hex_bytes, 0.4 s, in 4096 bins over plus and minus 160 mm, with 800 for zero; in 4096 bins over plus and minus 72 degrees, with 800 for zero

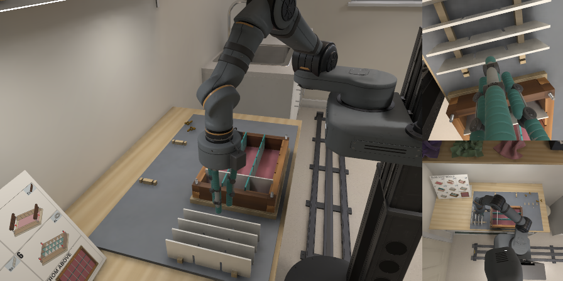R 7 553 626, 0 100 0, -98 0 -20, 28. Base. Camera 671, -2 50 86, 100 3 0

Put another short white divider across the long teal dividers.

8038098D3800800800C8E800800800
